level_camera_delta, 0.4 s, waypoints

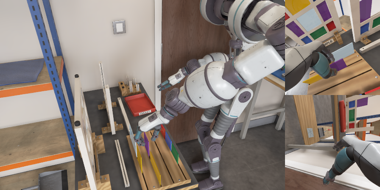R 160 793 1412, -45 69 57, -78 1 -62, 119, tips 21 -14 152, 30 130 154, 6 130 154. L -1 688 720, -6 99 9, 96 3 27, 32, tips 21 -32 153, 30 -84 155, 6 -84 155. Base. Camera 774, -2 53 85, 100 4 0

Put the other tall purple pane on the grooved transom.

R500500500t500500500i500500500m500500500 L500500500500500500468t502478498i500520494m499512501 B500500500
